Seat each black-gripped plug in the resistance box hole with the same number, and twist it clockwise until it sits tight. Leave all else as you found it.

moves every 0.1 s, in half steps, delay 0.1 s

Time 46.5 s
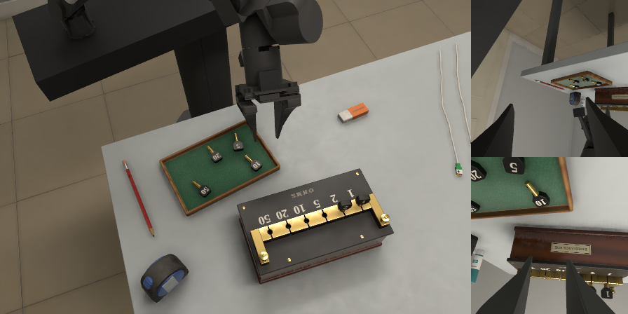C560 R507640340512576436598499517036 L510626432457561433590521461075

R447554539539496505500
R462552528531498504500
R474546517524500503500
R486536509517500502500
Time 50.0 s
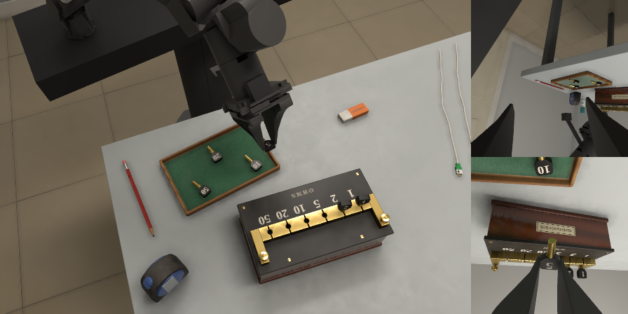C560 R511632330545566440585490552019 L510626432457561433590521461075

R557478430471476485500
R558484428471476485500
R558490426469478483500
R554496427471478485500
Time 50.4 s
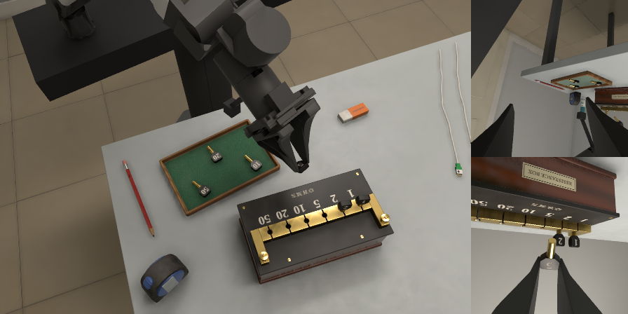C560 R523627316561548437574492567019 L510626432457561433590521461075

R546504436474480487500
R534510447478484489500
R521512465
R511508478496496496500
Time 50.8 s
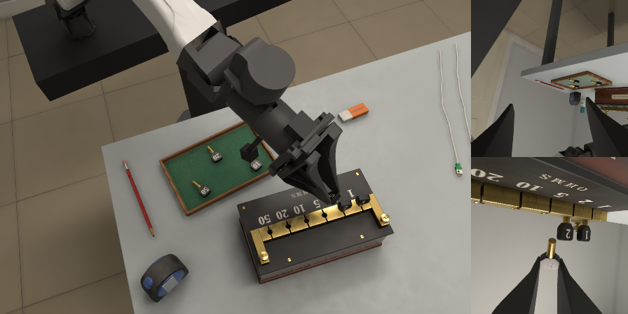C560 R532627304573530439564498577019 L510626432457561433590521461075

R506504490
R502502494
hold
hold
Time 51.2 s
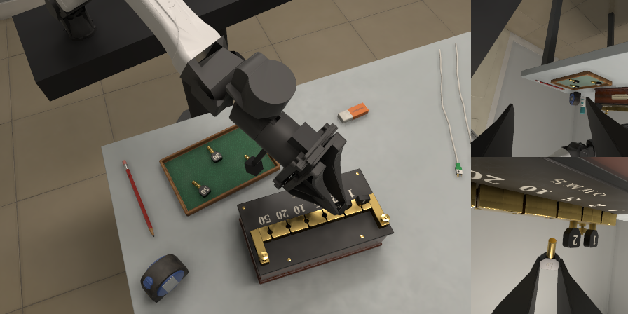C560 R533628302575528440563499578019 L510626432457561433590521461075

R498512496494500492509
R496522496489502485500
R493530499488502484500
R493530502488500487500
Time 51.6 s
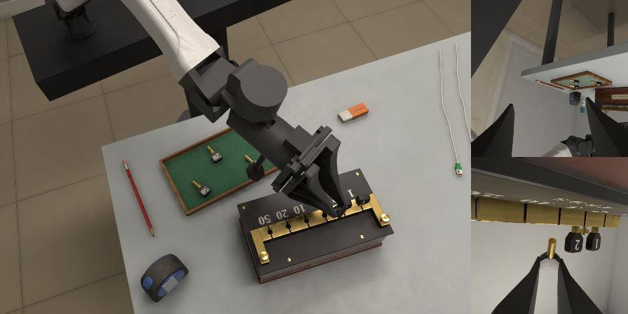C560 R533630301576520438564498577019 L510626432457561433590521461075

R493526502489500488500
R495524503492500491500
R497534503499500499500
R496546502504500504500
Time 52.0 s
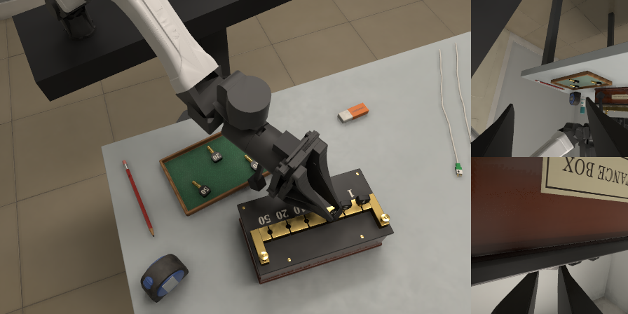C560 R532633302577509437563499577020 L510626432457561433590521461075

R492558503510500509500
R492572509515500513500
R486578509516500515500
R484580512519498517500
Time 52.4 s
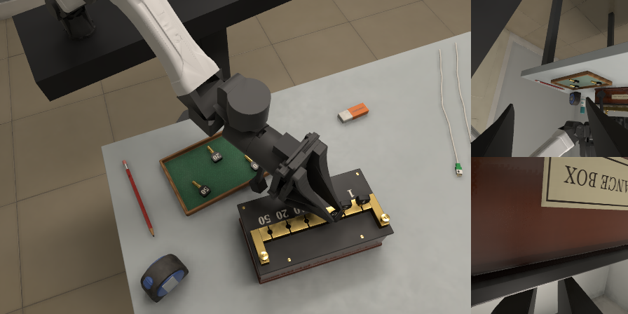C560 R533633301577508437564499577020 L510626432457561433590521461075

R479578521523488523500
R472578529529478528500
R468572533532472531500
R467566532532468533500
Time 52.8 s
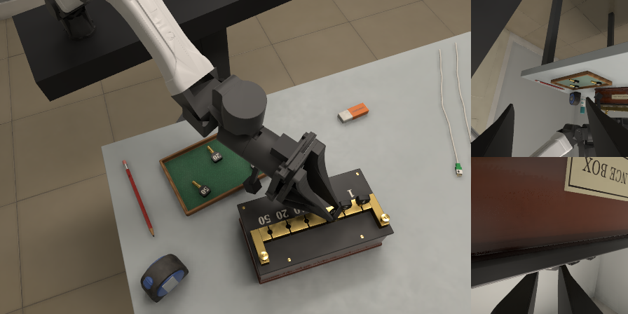C560 R531633302582514445556500583020 L510626432457561433590521461075

R470560527530468532500
R472554523527470530500
R477550520523478523500
R485544516518486516500
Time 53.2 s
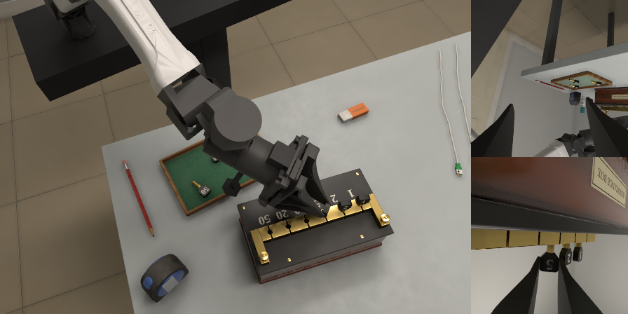C560 R528635304588530464538499593020 L510626432457561433590521461075

R487552515515496513500
R487558515
R484560512
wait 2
R487568518515500513500
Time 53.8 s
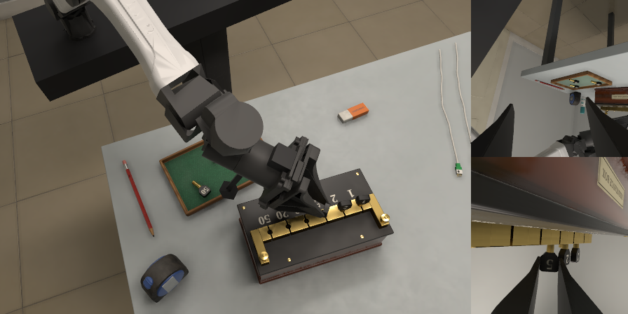C560 R528635304589531467535499594020 L510626432457561433590521461075

R488576519
R484574515
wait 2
R483576519516500515490
R481578521518502516500
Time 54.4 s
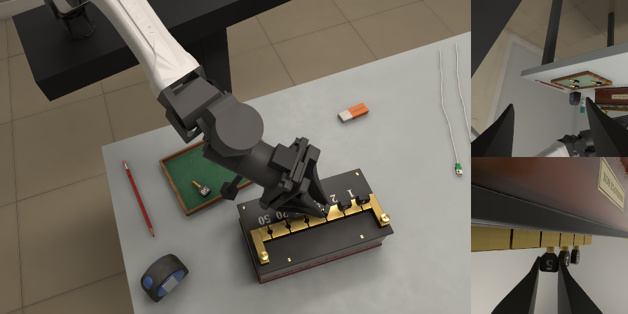C560 R529635305589531467535500594020 L510626432457561433590521461075

R480580520519516517500
R478584518518530519500
R478586518520540520500
R478586518518544522500
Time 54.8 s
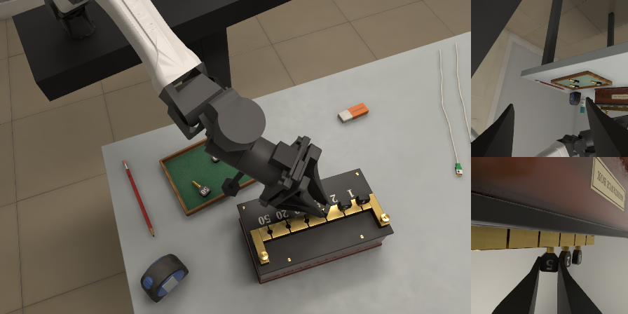C560 R529635305586531460542499591019 L510626432457561433590521461075

R478588518517546520500
R476588518517546520500
R477588517515546522500
R477588517515546522500
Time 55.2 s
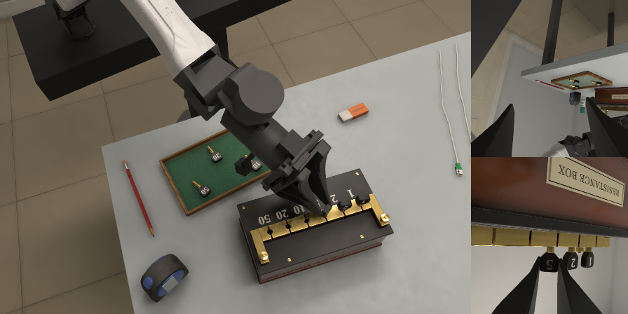C560 R530635305572532438566498575019 L510626432457561433590521461075

R477586517515544522500
R477582517515542522500
R478580515513542522500
R480578514513542522500
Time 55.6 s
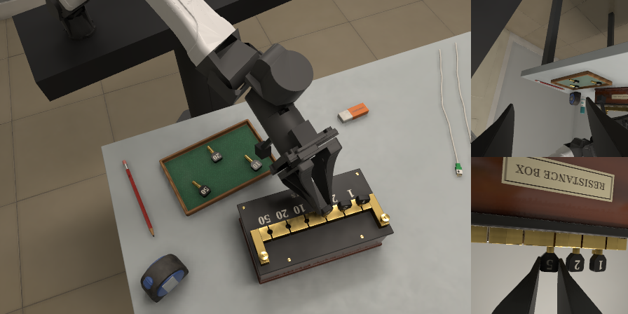C560 R530636305550533420585498552019 L510626432457561433590521461075

R478576513513542522500
R479574511513540522500
R481572512513534522500
R481570512512526519500
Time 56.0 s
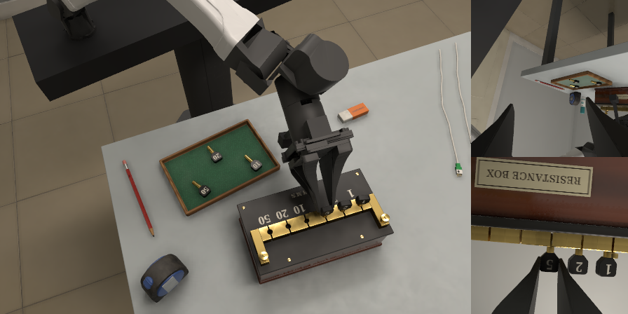C560 R530636304525534409597497525019 L510626432457561433590521461075

R481570512512518519500
R482568514512512519500
hold
R481568512512504516500
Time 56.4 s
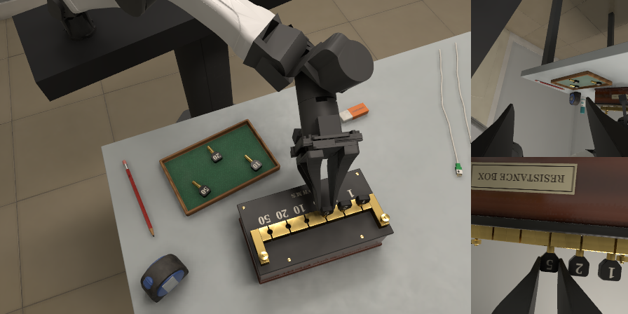C560 R530637304511535407599498511019 L510626432457561433590521461075

hold
hold
R488534505503504508500
R494508500499506501510
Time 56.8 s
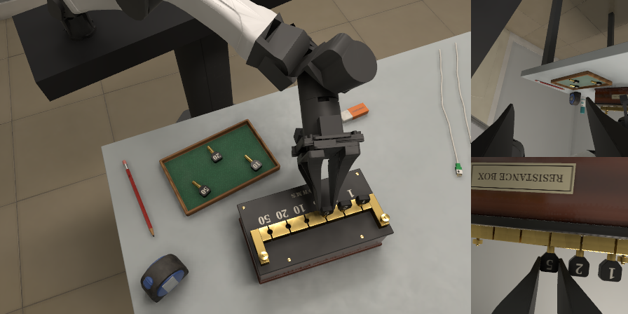C560 R530636304510535407600498510019 L510626432457561433590521461075

R493504499497506500506
R496506499
hold
R499502501500500500500
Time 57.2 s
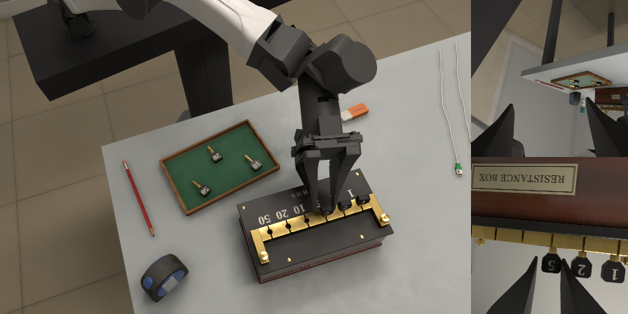C560 R530636304508534406600498508025 L510626432457561433590521461075

R498492514500496500500
R499486531501488501500
R490476542512484505500
R485472551520480507511
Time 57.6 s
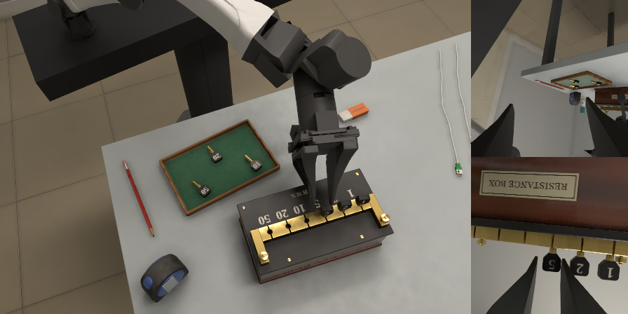C560 R529636307512536407599499513025 L510626432457561433590521461075

R479474557525478508500
R471486560528476511500
R467498559528476511500
R461508556529476512500
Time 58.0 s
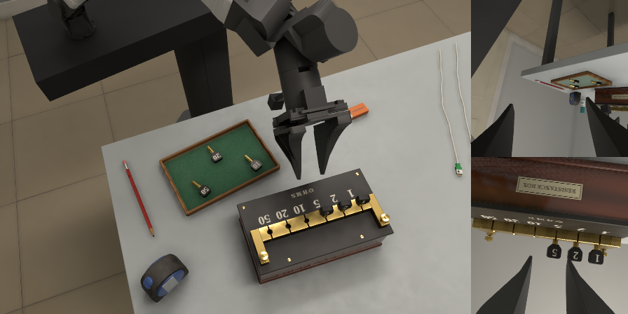C560 R524632318522552417596502527036 L510626432457561433590521461075

R456514549529476512500
R456518544529478512500
R456524541528478511500
R457530539528476511500
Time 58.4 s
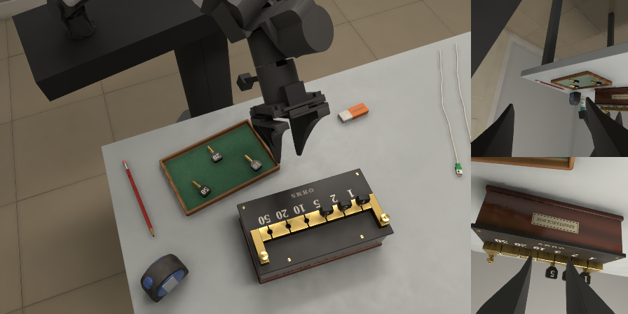C560 R516636327529569434590504543036 L510626432457561433590521461075

R460536539528476511500
R464540535528476511500
R469546529528478511500
R473548521528478511500
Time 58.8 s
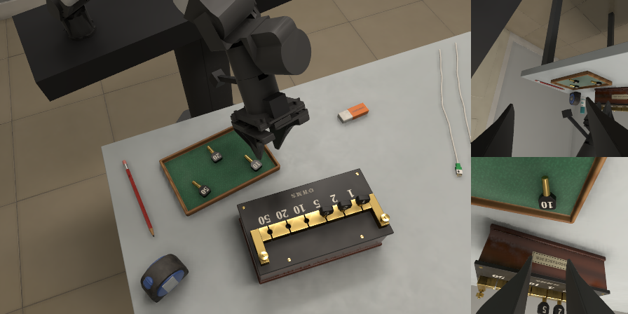C560 R509644334532582453582501557036 L510626432457561433590521461075

R482550514525480511500
R488544508520484510500
R493532505513490506500
R496520502507494504500
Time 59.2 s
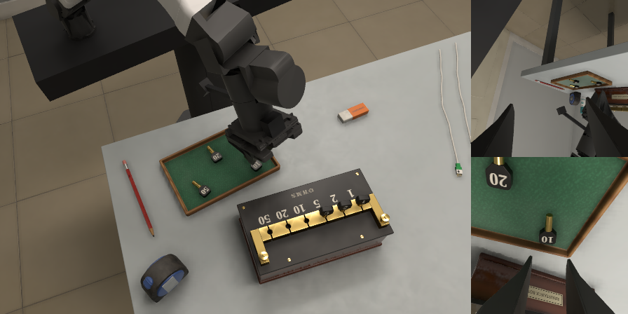C560 R506652337531590470574497567036 L510626432457561433590521461075

hold
hold
hold
R497526497501500501500
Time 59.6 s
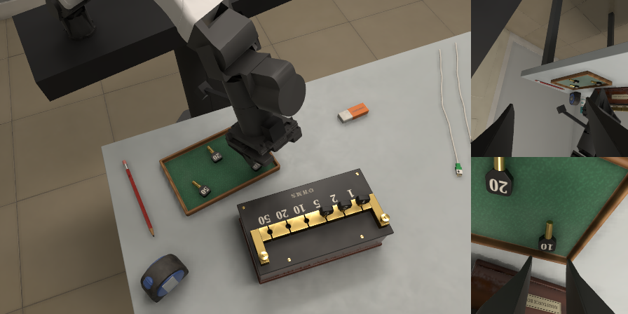C560 R506654337531591472573497568036 L510626432457561433590521461075

R494544498503500503495
R493546499
R494532500
hold
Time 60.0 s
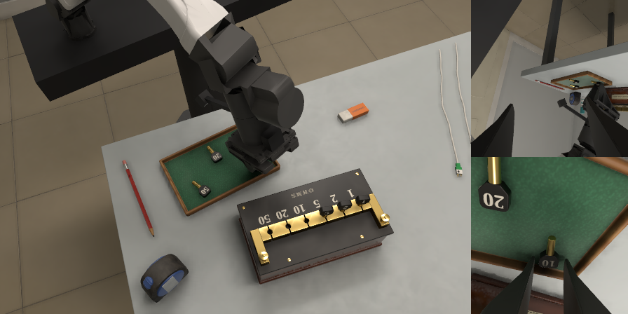C560 R505660337530591472573497568031 L510626432457561433590521461075

hold
hold
R496512502503500500469
hold
hold
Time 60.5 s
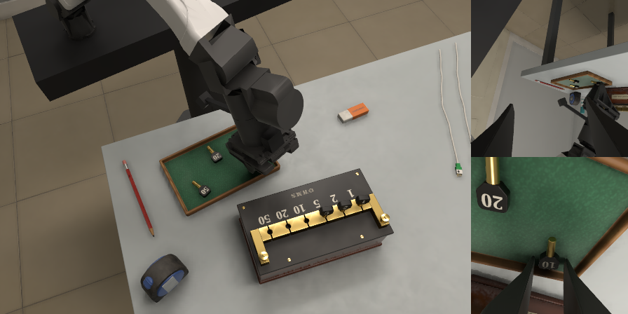C560 R505660336531591472573496568029 L510626432457561433590521461075

hold
R496512504
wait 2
R496488502497500497500
R499462499490498491500
R502432486481498483500
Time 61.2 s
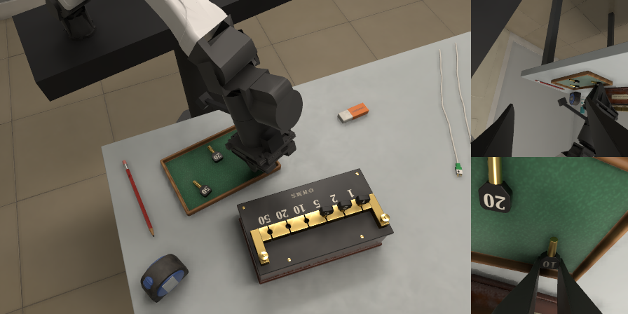C560 R506659336532590471573496568019 L510626432457561433590521461075

R515408474472498475500
R527400460467498471500
R530404451466498469500
R532416440467498471500
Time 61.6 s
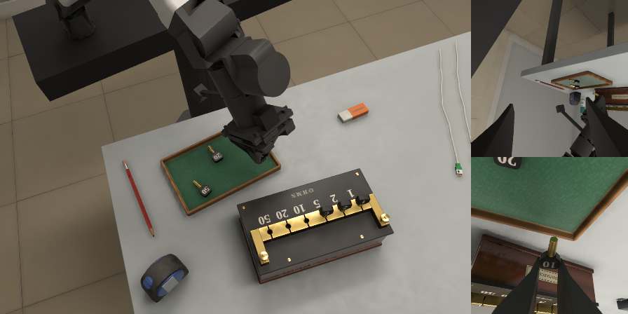C560 R508645332544580459572496570019 L510626432457561433590521461075

R530428433469498472500
R536440423469498472500
R542450417470498471500
R549464412468498469500
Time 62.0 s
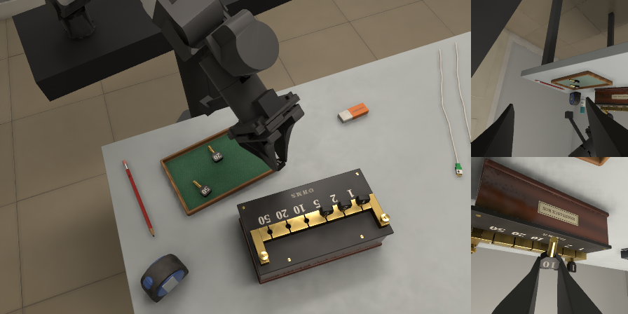C560 R514631320558560445570497571019 L510626432457561433590521461075

R549482415469498472500
R539500425473498476500
R529512440479498481500
R516514461487500488500
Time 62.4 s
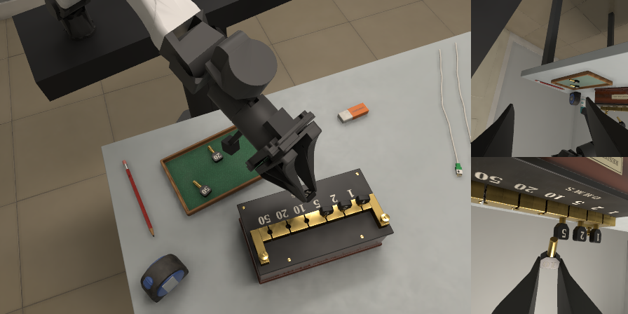C560 R523627304568535436569499573019 L510626432457561433590521461075

R510508477493500493500
R505502488
hold
hold
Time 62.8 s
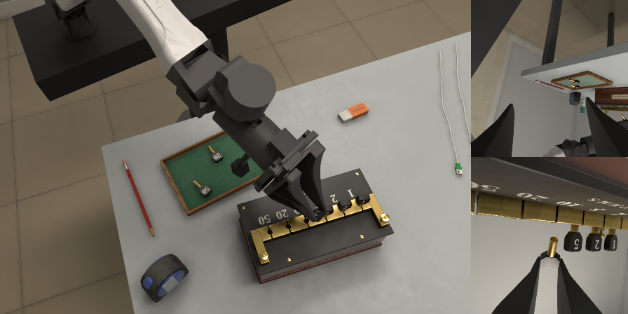C560 R526629299570528435568499573019 L510626432457561433590521461075

R501500496
R501502496499498499509
R500510497490498496500
R496518499481496491500
R490524499479498487500
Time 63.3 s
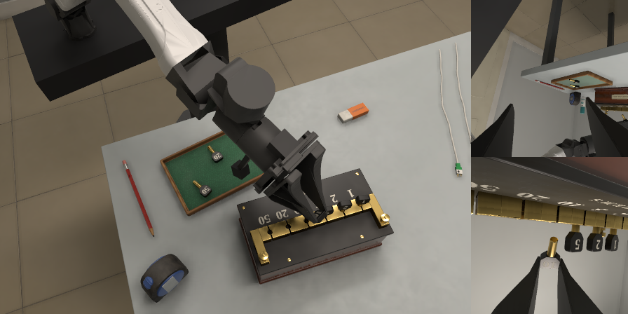C560 R526629299571526434568500574019 L510626432457561433590521461075

R493520502484498485500
R496518502487500488500
R496522502493500493500
R496534502
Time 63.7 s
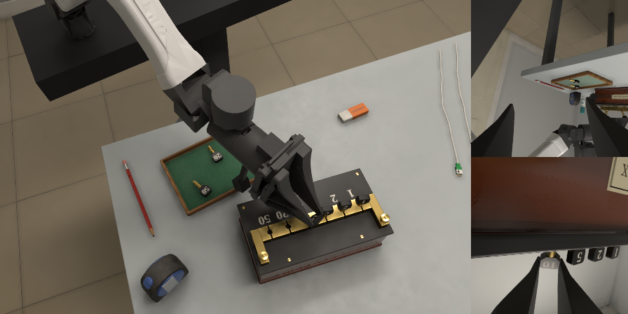C560 R525632299573511433567503574020 L510626432457561433590521461075

R497544503504500504500
R493556502509500508500
R491570508513500512500
R489574509516500515500
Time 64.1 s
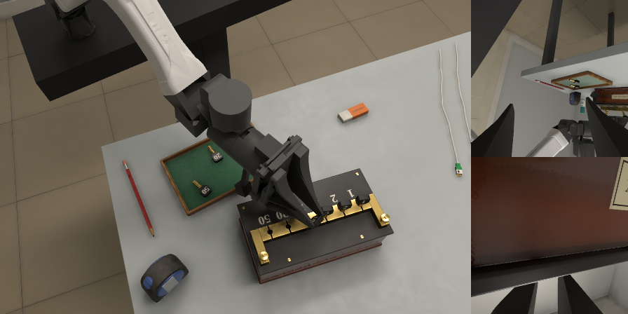C560 R525633299574506433567503574020 L510626432457561433590521461075

R485576511519498517500
R480578522524490521500
R472576531529482528500
R469570534533474532500
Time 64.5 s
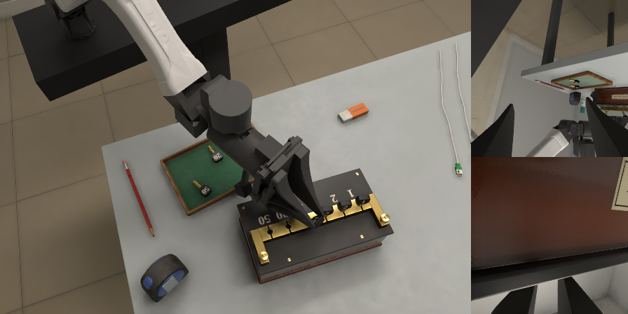C560 R525633299575508435565503576020 L510626432457561433590521461075

R469566532533470532500
R472560526533470532500
R473556524529472531500
R477552520524480524500
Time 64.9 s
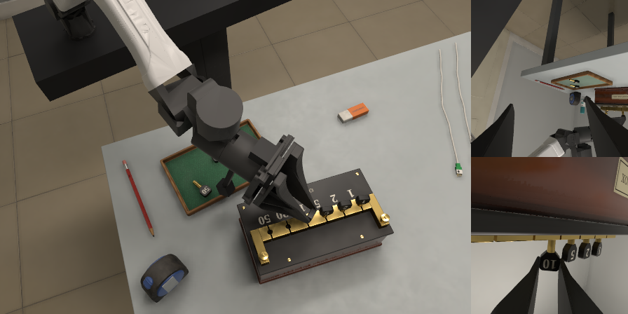C560 R523633301584523451550503587020 L510626432457561433590521461075

R483548517519488517500
R485556516
R485564516516500512500
R484564515
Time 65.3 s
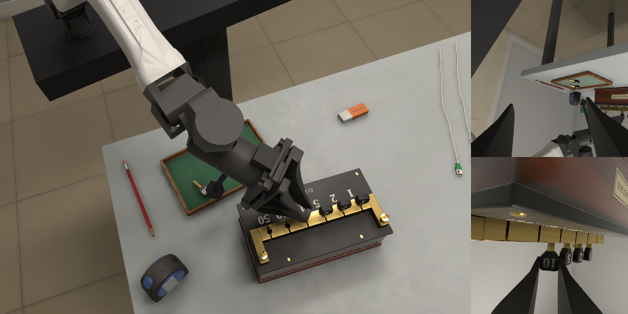C560 R522634302586531460541503591020 L510626432457561433590521461075

hold
R485564516
hold
R484566515
R487572515519500512500
R488576516522500511500
hold
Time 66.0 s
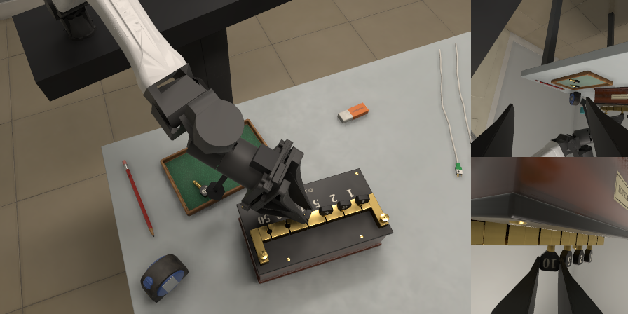C560 R522635302586531460541502591020 L510626432457561433590521461075

R485572514
R485572514518502510500
R488572516
hold
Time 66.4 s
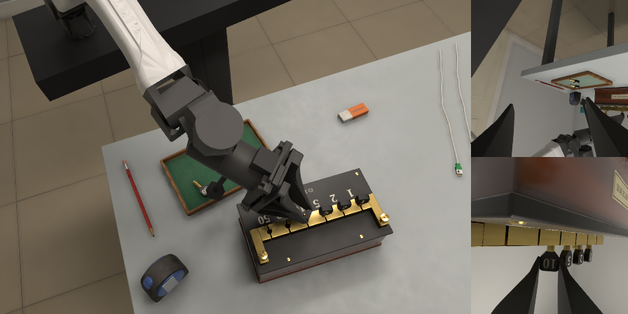C560 R522635302587532461541500591020 L510626432457561433590521461075

hold
R484574518518502513490
R484576524519504514500
R483580522521516516500
R482582524519530517500
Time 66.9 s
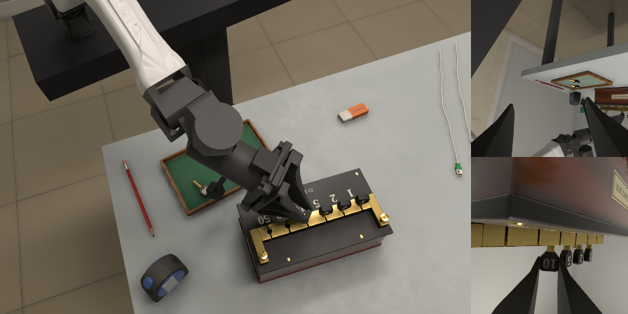C560 R523635302587531461541500591019 L510626432457561433590521461075

R480584522518540519500
R480584522520544520500
R480584522520544520500
R480584522518544519500
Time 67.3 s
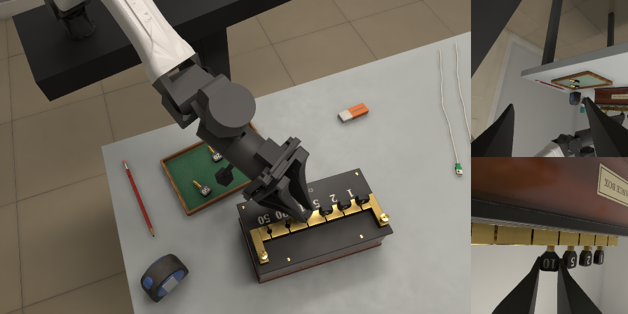C560 R523635302576532443561499580019 L510626432457561433590521461075

R479584521517544520500
R479584521517542520500
R480582520517542520500
R480580520517542520500
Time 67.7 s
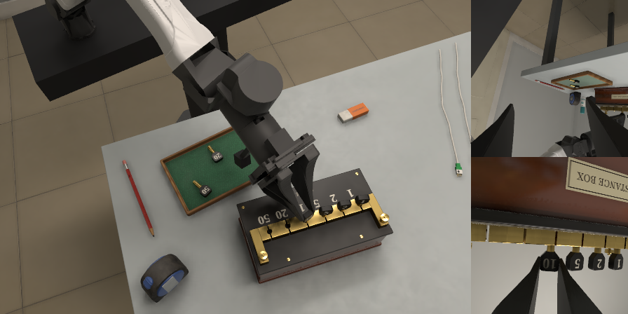C560 R523636302556532423581498558019 L510626432457561433590521461075

R481578518515542522500
R481574518514540520500
R481572518514540520500
R483570517514538520500
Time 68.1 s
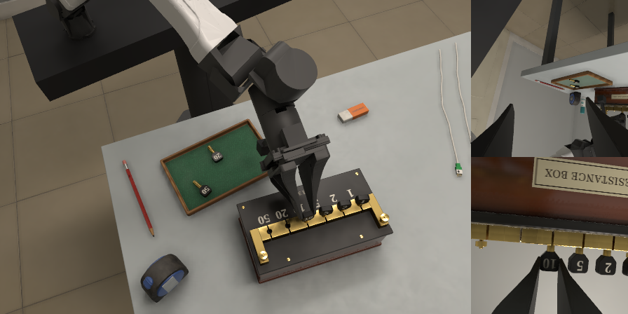C560 R523636302531533411595498532019 L510626432457561433590521461075

R483568517514534520500
R483566517512526519500
R484566515514518518500
R484564515514512518500
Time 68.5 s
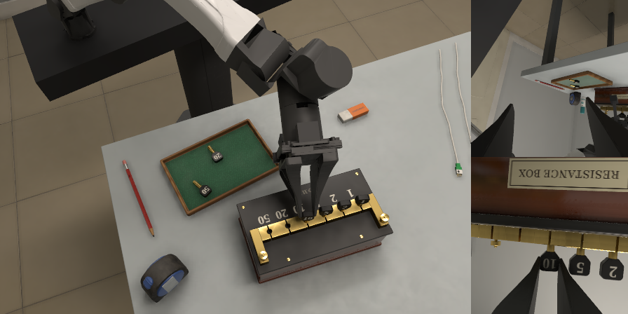C560 R523636302509534406600498508019 L510626432457561433590521461075

R484564515512508516500
hold
hold
R491534508505504507500
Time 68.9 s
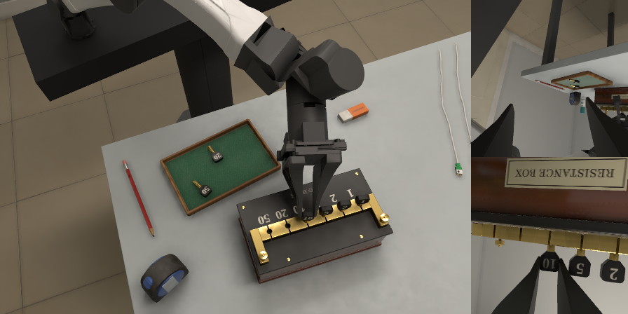C560 R523636302503535406600499503019 L510626432457561433590521461075

R496510502500506500510
R497506500499506499506
hold
hold
R502508504
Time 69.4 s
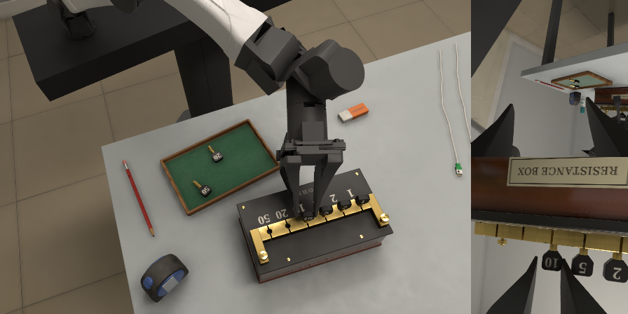C560 R522635301502534406600499501025 L510626432457561433590521461075

R502500515500496500500
R499492531501490501500
R487484550512484505500
R476472564522480506511
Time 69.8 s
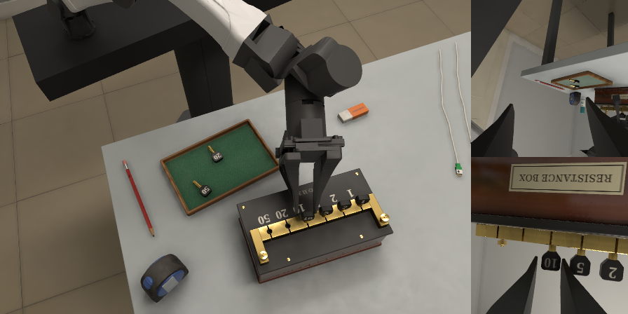C560 R522636304504535406600499504025 L510626432457561433590521461075

R464472565527480505500
R456482565527480505500
R453500565529478507500
R444512563532478509500
